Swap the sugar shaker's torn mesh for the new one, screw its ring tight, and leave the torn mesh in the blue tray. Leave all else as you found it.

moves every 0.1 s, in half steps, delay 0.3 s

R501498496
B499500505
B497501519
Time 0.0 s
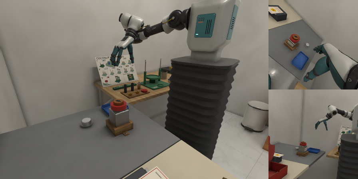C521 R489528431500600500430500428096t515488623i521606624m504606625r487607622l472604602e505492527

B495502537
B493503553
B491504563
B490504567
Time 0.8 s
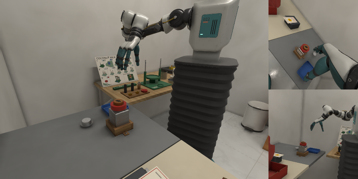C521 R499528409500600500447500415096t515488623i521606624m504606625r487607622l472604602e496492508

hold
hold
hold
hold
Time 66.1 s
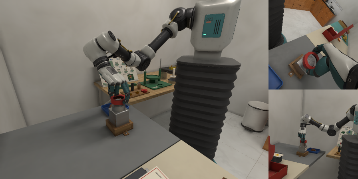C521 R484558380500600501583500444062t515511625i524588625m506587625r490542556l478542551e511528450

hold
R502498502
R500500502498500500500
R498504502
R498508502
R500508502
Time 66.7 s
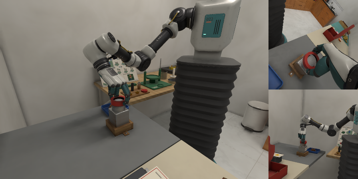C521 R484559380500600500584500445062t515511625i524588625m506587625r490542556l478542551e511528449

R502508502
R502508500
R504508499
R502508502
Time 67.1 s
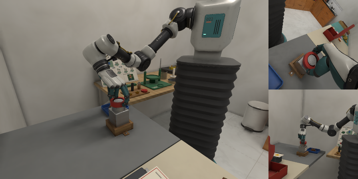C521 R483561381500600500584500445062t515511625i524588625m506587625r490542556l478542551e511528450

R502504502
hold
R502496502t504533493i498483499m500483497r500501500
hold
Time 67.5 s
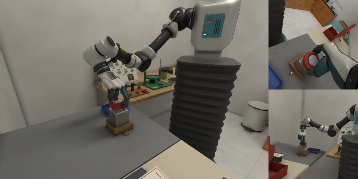C521 R483563380500600500584500445062t515511625i524588625m506587625r490542556l478542551e512529449

hold
hold
hold
hold
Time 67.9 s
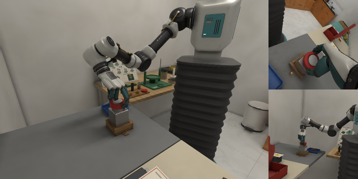C521 R483562380500600500584500445062t515511625i524588625m506587625r490543556l478542551e512528449

R505498503500546502500
R505500503500590502500t502529495i498485500m500485498
R505500505498614500500t501526496i498486500m500486498
R507502505498616498500t501523497i499488500m500488499
R506502501498616500500t501521497
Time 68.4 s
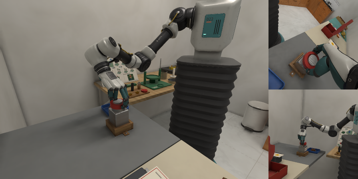C521 R483563380499600500572501431062t516511625i524588625m506587625r490543556l478542551e512529452

R506502499500614500500t501520498i499489500m500489499
R506502499500612500500t502519498
R506500499500612500500
R506500499500612500500i499490500
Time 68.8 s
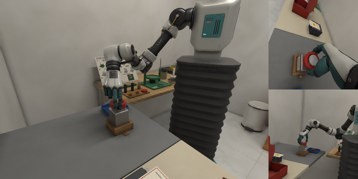C521 R484563381499600500503500400062t515510624i524588626m506587626r490543556l478542551e517536470

R506502497500616500500
R506502497500616500500m500490499
R506502497502618500500t502519498i499491500
R503502495502620500500
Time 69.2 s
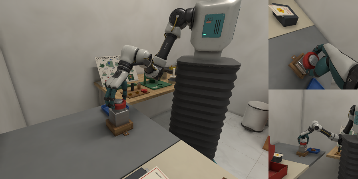C521 R484563381500600499434499425062t515510624i524588626m506587626r490543556l478542551e536547463

R503502495502622500500
R503500495500602500500t501510500i499495500m500495500
R502500498502562500500t501500500i501500500m500500501
R500500498502502500500t500498500i500502500m500502500
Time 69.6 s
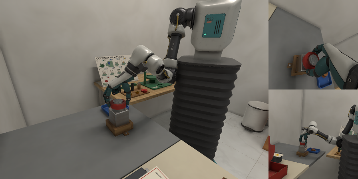C521 R485563381500600499400500496062t515510624i523588626m506587626r490543556l478542551e552548444

R500500500502440500500t501497500i500505500m500504500
R500498502500398500500t501490500i500510500m500509499r500499502l500499501
R501496504500380502500t500489500i500506500r500500504l501498505
R502494502498378502500t500493500i500502500m500504500r500499504l500499504
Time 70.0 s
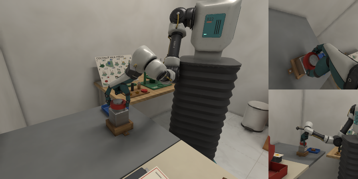C521 R484563380500600500403500523067t515507624i524589626m506589626r490543556l478542551e553544434

R502494500498382500500t500499500r500497504l501498504
R502494498498382500500r500498504l500499504
R504496497500386500500r500499505l501499504
R504496497500386500500
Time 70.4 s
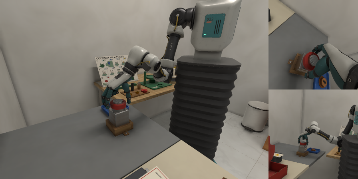C521 R484563381500600500415500448084t515497625i524596626m506596626r490542560l478540555e548549450

R504494499500386500500
R502494500500386498500
R502494500500386498500
R502494498500384498500
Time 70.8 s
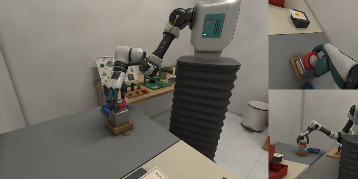C521 R484564380499600501477500403083t515498625i524596626m506596626r490540565l479539559e529544467

R502494498498380498500
R504494497498386498500t500505500i500495500m500495500
R504494499500418500500t500511500i500489500m500489500
R504494501500456500500t500511500i500489500m500489500
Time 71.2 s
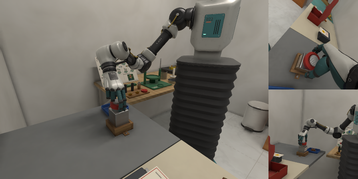C521 R484564380499600501552501415083t515498625i524596626m506596626r490540566l479539559e514534464

R503496504500490500500t500510500i500490500m500490500
R503496504500514500500t500502500i500501500m500501499
R502496502500554500500t500509500i500498500m500499499r500500498l500501498
R502498502500594500500t502516500i499495500m500495499r500500497l501500497
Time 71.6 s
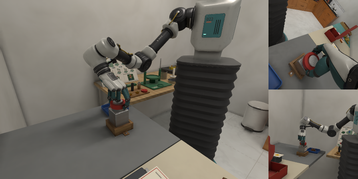C521 R484563380500600499586500449065t515506625i524586626m506586626r490540566l479539559e513529449

R502498502500616500500i499494500r500500497l501500497
R504496499500620500500t502517499i499490500m500491499r500500497l501500497
R504496499498618500500r500500497
R504496497498614500500r500500497l500500498
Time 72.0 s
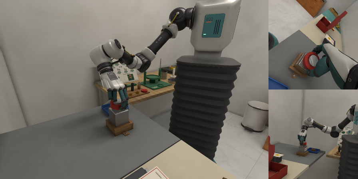C521 R484563380499600500557500418063t514508625i524587626m506586625r490540563l479539557e513532458

R504496497498614500500t503516499r500500497l500500498
R502496498498614500500
R502496500498612502500
R502496500500614502500r500501498l500501499
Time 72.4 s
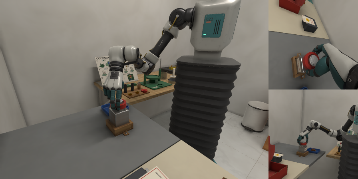C521 R484563380500600500482500402063t514508625i524586626m506586625r490540560l479539554e522540470

R502496498500616500500
R502496498500620500500
R502496498500622502500t501518498r499501499l500501499
R502498498502620502500t501517498i499492499m500494499
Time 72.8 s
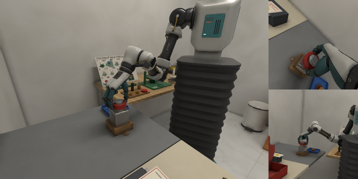C521 R484564381500600499420500441063t516508625i524586626m506585625r490541558l479540552e542548458

R502496498502596502500t501508500i500496500m500497500
R502496500500560502500t501500500i500501500m500501500r501499500l500499501
R502496500500526502500t501498500i500503500m500502500
Rt502496500i500505500m500504500
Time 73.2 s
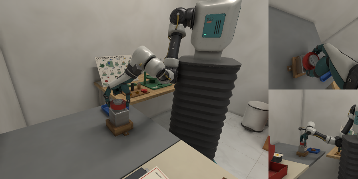C521 R484564380500600499401500517063t514507624i524585626m506585625r490541557l478541551e552546439

Rt502493500i500508500m500510500r500499502l501500502
Rt501492500r499501505
Rt500496500r499501505l501499505
R502496502500490500500r500499504l500499504
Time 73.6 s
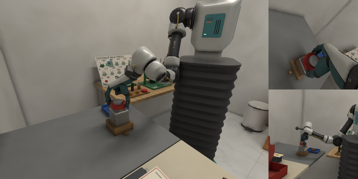C521 R484564380499600499406500534071t515503624i524590626m506588625r491540557l478540552e552543433

R502496502500450500500m501500500r500498503l500499503
R502496502500408500500i500501500r500500502l500500502
R502496502500382500500r500500502
R502494502500378502500l500500502
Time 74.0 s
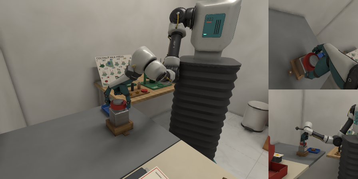C521 R484564380500600500404500529082t515497624i524595626m506596625r490540563l479539557e552543433

R502496500500378502500r500500502
R502496500498382500500
R502496498498386500500
R504496499500388500500
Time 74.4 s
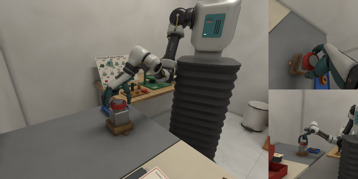C521 R484564380500600500411500455083t515498624i524596626m507596625r490539565l478539559e549548448

R504496499500386500500
R504496499500384498500
R502494500500384498500
R502494500500384498500
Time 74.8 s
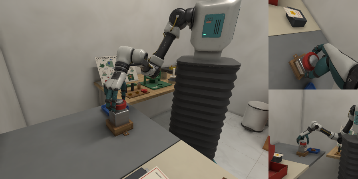C521 R484564380499600500468500405083t515498624i524596626m507596625r490540566l478539560e531545466

R502496500500384498500
R502496500500380498500t500502500m500499500
R502494500500404498500t500512500i500489500m500488500
R504492499500440500500t500512500
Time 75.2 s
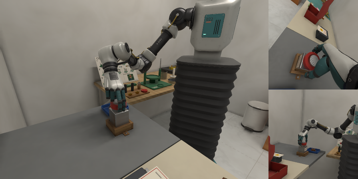C521 R484564380499600500545501411083t515498624i524596626m507596625r490540566l478539560e515535466

R502494502500478500500t500512500i500490500m500488500
R502496502500502500500t499500500i500502500m500499500
R500496502500538500500t499507500i499500500m500497499r500501499l501501499
R500496502500580500500t500514500i499496500m499494499r500500497l501500497
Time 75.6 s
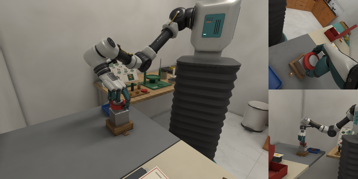C521 R484564380500600499586500448065t516506624i524587626m507586625r490540566l478539560e513529449

R502496502500608500500t501518499i499493500m499491499l501500497
R502496502500618500500r500500497l501500497
R504498499498620500500t501516499i500491500m500489499r500500497l501500497
R504498497498616500500r500500497
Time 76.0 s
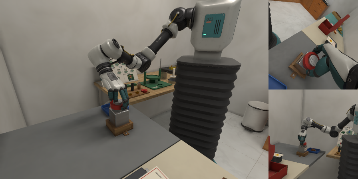C521 R484564380500600500564500423064t515508625i524588626m506587625r490540564l479539558e513531456

R504496499498614500500r500500497l500500498
R502496498500612500500t501517499r500500497l500500498
R502498498500610500500
R502498498500614500500i499493499r499501498l500501498
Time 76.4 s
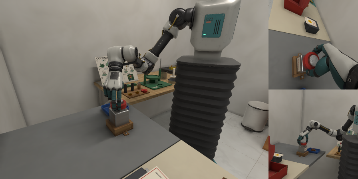C521 R484564380500600500489500401063t515508625i524586626m506586626r491540561l480539555e521539470

R502498500500616500500
R502498500502618500500
R502498498502620500500i499494500r500501499l500501499
R502498498502620500500
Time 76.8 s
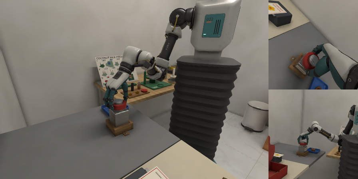C521 R484564380500600499424499435063t515507625i524586626m507586626r490540558l479540552e540548460

R502496498502608500500t501512499i499496500m500494499
R502496500502574502500t500503500i500499500m500499500l500499500
R502496500502524502500t500499500i500502500m500502500r500499501l500499501
R502498500502458500500t501497500i500504500m500504500
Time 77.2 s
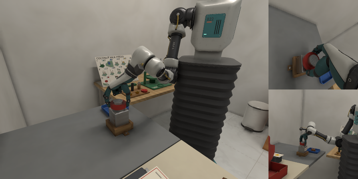C521 R484564380500600499400500509063t515507625i524586625m506585626r490541557l478541551e552547441

R502498502500408500500t501494500i500508500m500508500
R503496504500382500500t500492500i500508500m500508500r500500503l501500502
R504496501500378500500r500499504l501499505
R504496499500380500500t500498500
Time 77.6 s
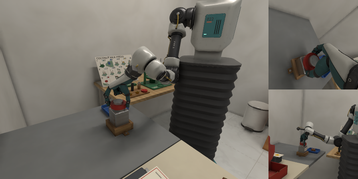C521 R484564380500600500401500512070t516503624i524589625m506589626r490540558l478540552e553545436

R504498497500382502500t500501500r500501504
R504498497500384502500r500501504l500500502
R506498499500386500500l500500502
R504496501502384498500r500500502
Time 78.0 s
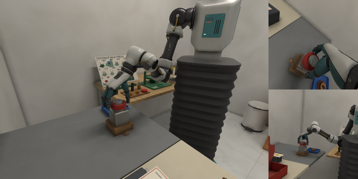C521 R484564380500600500423499437083t515497624i524596625m506595626r490539562l479539557e545549454

R504496501502384498500l500500501
R502496500500382498500
R504496499500382498500
R502496500500378498500
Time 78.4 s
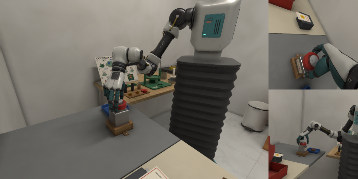C521 R484564380499600501489500401082t515498624i524596625m506595626r490540565l479539559e526542469

R504494499500380498500t500502500i500498500m500498500
R504494499498406498500t500512500i500488500m500489500
R506494499500446498500m500489500
Rt500511500i500489500m500489500
